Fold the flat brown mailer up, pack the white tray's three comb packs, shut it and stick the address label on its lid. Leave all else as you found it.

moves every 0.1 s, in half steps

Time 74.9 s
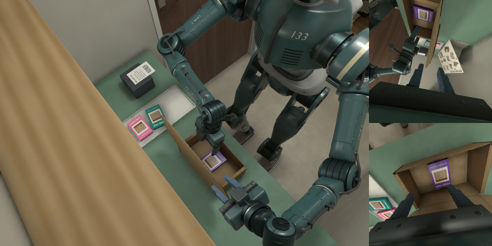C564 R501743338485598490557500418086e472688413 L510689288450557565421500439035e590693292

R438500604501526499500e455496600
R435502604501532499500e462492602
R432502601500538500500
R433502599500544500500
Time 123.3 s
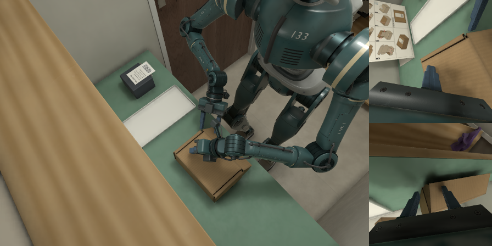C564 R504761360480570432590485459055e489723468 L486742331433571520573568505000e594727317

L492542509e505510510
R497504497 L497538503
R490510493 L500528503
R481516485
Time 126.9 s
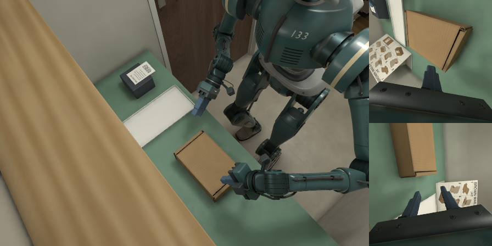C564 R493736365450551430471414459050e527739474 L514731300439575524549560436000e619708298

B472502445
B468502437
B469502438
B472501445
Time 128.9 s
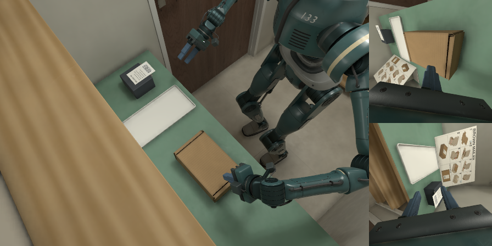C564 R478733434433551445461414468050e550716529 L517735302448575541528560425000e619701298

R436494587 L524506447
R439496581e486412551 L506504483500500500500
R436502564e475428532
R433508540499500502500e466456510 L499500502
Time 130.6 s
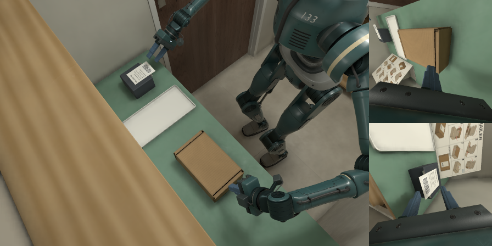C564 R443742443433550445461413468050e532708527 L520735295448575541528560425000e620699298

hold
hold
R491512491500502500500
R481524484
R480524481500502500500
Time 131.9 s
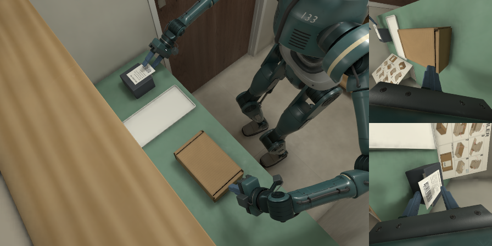C564 R436749437432550446461413469050e528714518 L520735295448575541528560425000e620700298

R500500500500500500460
R500500500500500500463
hold
hold
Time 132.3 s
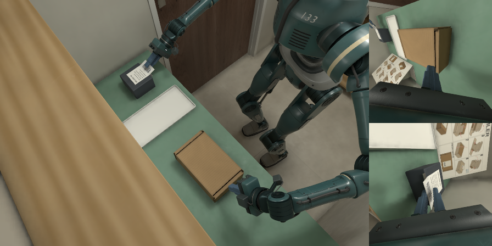C564 R437749437432550446461413469010e528714518 L520735295448575541528560425000e620700298

hold
hold
hold
hold
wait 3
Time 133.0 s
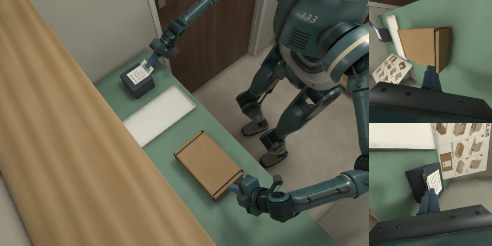C564 R436749437432550446461413469000e528714518 L520735295448575541528560425000e620700298

hold
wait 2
R508486506
R517472511
R537460516 L502500501
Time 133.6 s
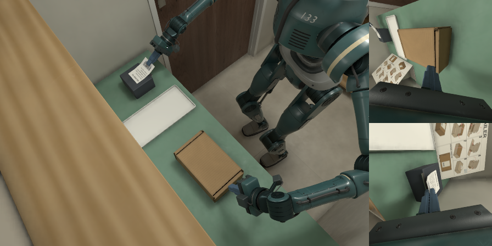C564 R439745439432550446461413469000e529713520 L520736295448575541528560425000e620700298

R549454513
R568450512e533472546
R582444510e538468550
R585448500e536478536
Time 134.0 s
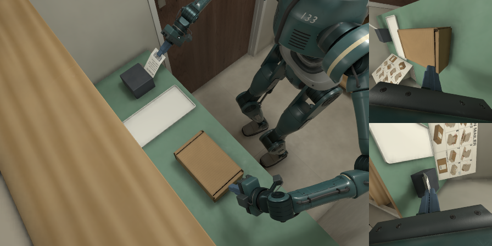C564 R455734442432550446461413469000e537707530 L521736295448575541528560425000e620700298

R578458483e529496517
R565472459
R555486436501500498500
R547496416
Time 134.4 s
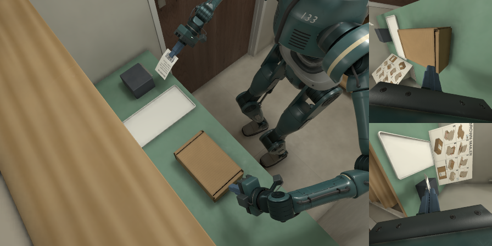C564 R468729431433551446460414469000e540712528 L521736295448575541528560425000e620700298

R539504403
R538506398500498500500e484572402
R539506395e484560398
R539506395e490552394
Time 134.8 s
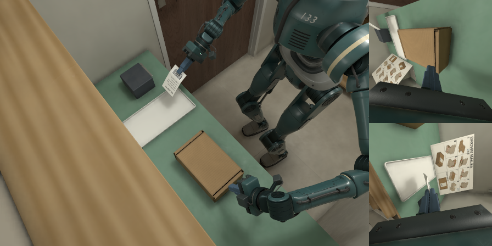C564 R477730409433551446461414468000e538728507 L520736295448575541528560425000e620700298

R538506398501500498500
R539508396501498498500
R540508397e505528397
R539508399e506518403
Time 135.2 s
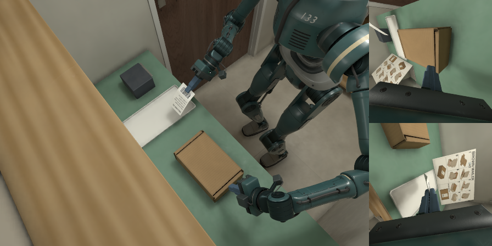C564 R485731387434551446461414467000e538737484 L520736295448575541528560425000e620700298

R539506396e509512402
R539506396501498498500e513504403
R539508399e514498406
R539508399e514494409
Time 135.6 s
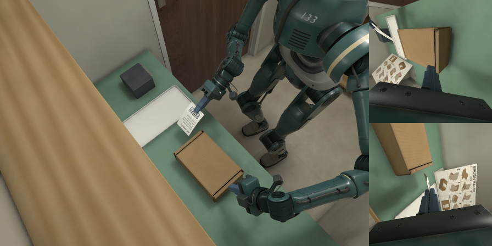C564 R493732367434552446460415466000e540738463 L520736295448575541528560425000e620700298

R540508397499498497500e515488411
R541506395e503476414
R539506399e491468419
R539506396e485460419
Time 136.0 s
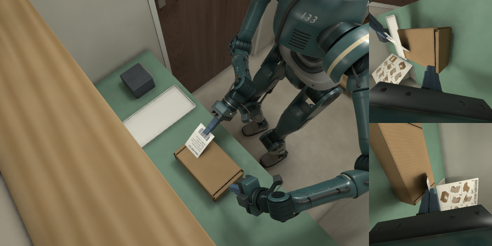C564 R503734342435552445460415466000e541733444 L520736295448575541528560425000e620700298

R537506404501498498500e489458423
R522504442e496472453
hold
hold
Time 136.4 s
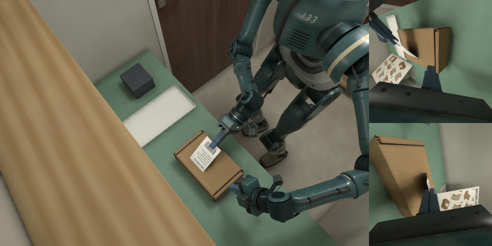C564 R507734331435553445460415466000e540727433 L520736295448575541528560425000e620700298

hold
L500500500
R500500500
R500506500 L482504513
R500516500 L448510537
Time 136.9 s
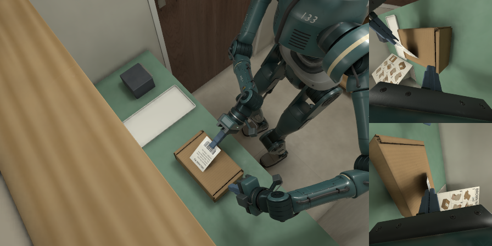C564 R506735331436553445460415466000e540727434 L520736295448575541528560425000e619700298

R498526499 L424516554
R498528499 L417518559
R500526500 L419518558
R500526500 L419516560
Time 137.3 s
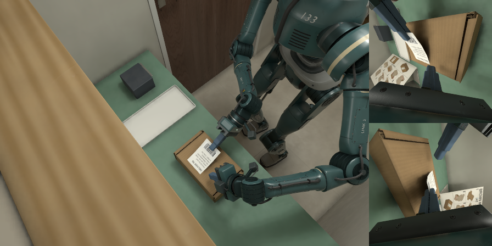C564 R506740331436553445460415466000e541729435 L504739307449575541528560425000e603707302

R500526500 L427516553
R500526500 L437516545
R500520500 L456520529
L479528516
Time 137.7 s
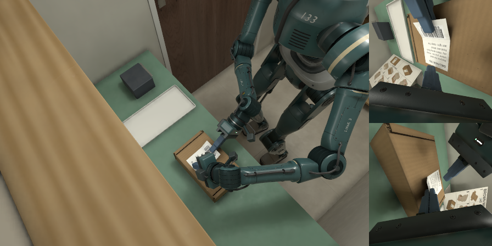C564 R506745331436553445459415466000e542729436 L489743318449575541527560424000e591710307

R500502500 L493532505
L499532502
R500500500500500500510 L500524500
R500500500500500500509 L501520498
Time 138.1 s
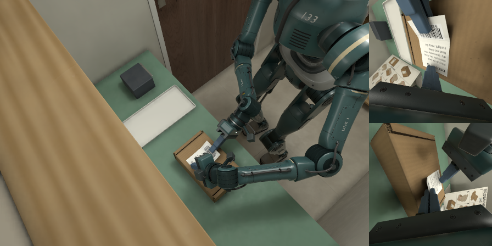C564 R506746331435553445460415466006e542729436 L487748319448575541527560425000e590711309

hold
hold
hold
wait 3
R496502496
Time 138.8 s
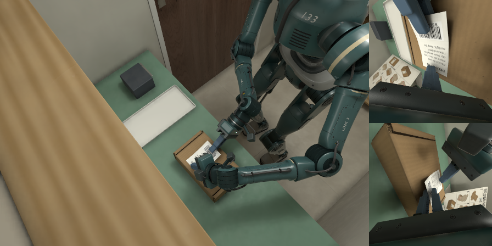C564 R506746331436553445460415466008e542730436 L487748319448575541527560425000e590712309

hold
hold
hold
R509498509e495504511
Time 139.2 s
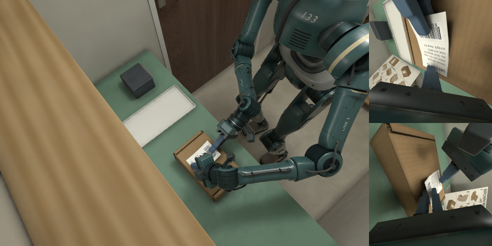C564 R506746331435553445460415465008e542729435 L487748319448575541527560425000e590712309

R522496518e488506519 L501516498
R527496522e494510521
R521494524500498500500e499512524 L502512501
R499486529500488500500e481510538 L507502504
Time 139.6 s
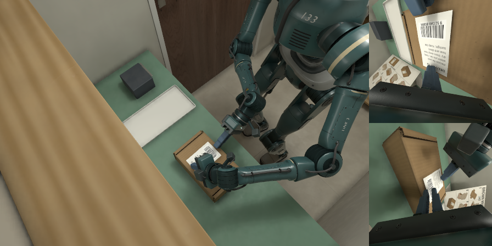C564 R511745335436553445460415466008e541731440 L487748319448575541527560425000e590712309

R475474532500476500540e455502554 L513490509
R451462540500466500540e428492571 L522488518
R436458548500460500540e413478584 L528492525
R427460555500460500538e410466591 L529502523
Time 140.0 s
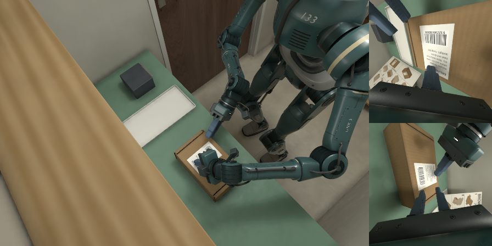C564 R502738345450553431469415457031e527730454 L492746322448575540528559424000e595712308

R429466561500464500500e417456595 L522508518
R430472563500466500500e423446596 L513514511
R433474563500468500500 L506518505
R458484539500480500500 L508504506
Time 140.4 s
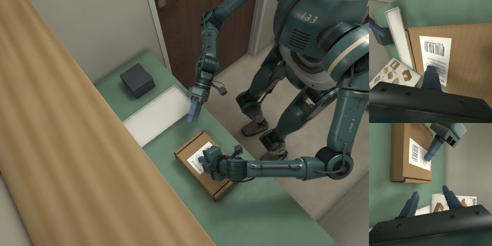C564 R487731358469553421481415451060e511719474 L495747325448575540527560424000e598713307

R487494513 L514490512
L523488521
L529492526
L531500527
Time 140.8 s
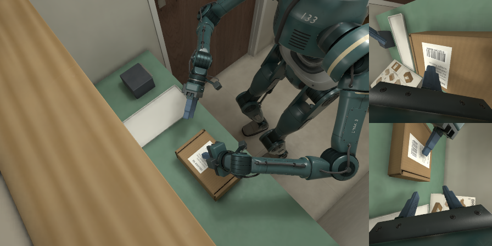C564 R485730360472553420483415450060e509717477 L498746328448575540528559424000e602713306

L525506521
L516516513
L505516503500500500540
L505482494500500500540
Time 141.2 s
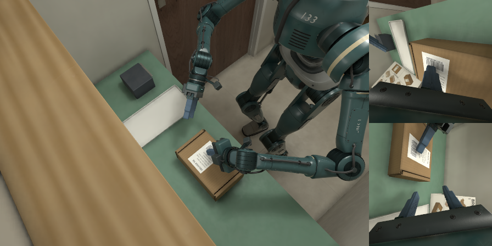C564 R485730360472553420483415450060e509717477 L503747332448575540527560425000e606714306

L515452479499500497540
L530438457500500500540e527460469
L549444442500500500538
L560454434
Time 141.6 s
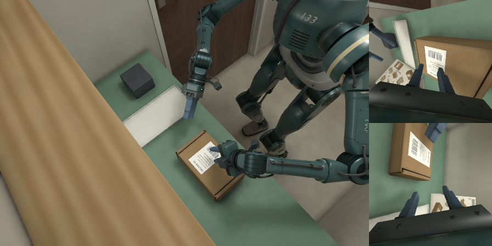C564 R485730360472553420483415450060e509717477 L509736324448575540528559424040e612706301

L558458433
L558458433
L555460440
L536474460
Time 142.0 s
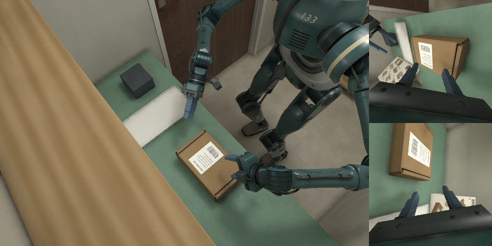C564 R485730360472553420483415450060e509717477 L522727310448575540528559425060e624696297

hold
hold
hold
R500500500 L500500500
hold
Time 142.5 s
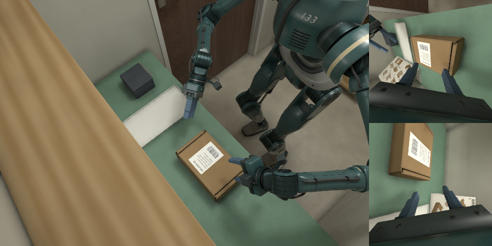C564 R485730360472553420483415450060e509717477 L523726308448575540528559425060e626695296

R500500500
R502500501
hold
hold
hold
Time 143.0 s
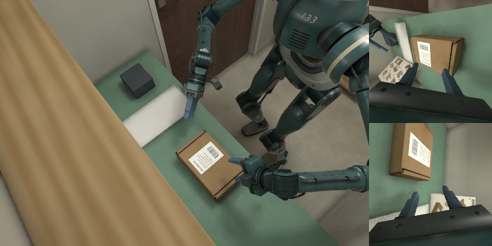C564 R486730360472553420483415450060e509717477 L523726308448575540528559425060e625695296

hold
hold
hold
hold
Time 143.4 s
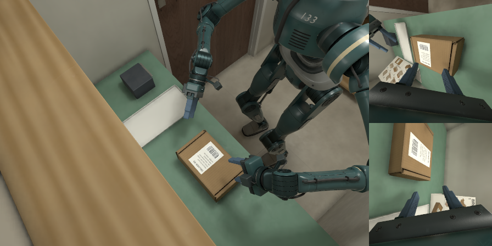C564 R486730360472553420483415450060e509717477 L523726308448575540528559425060e625695296

hold
hold
hold
hold
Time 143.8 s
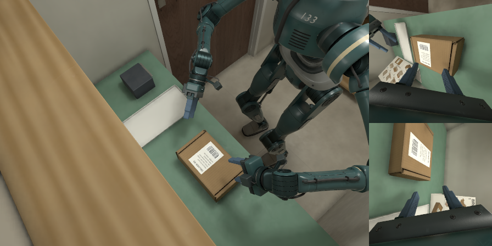C564 R486730360472553420483415450060e509717477 L523726308448575540528559425060e625695296

done
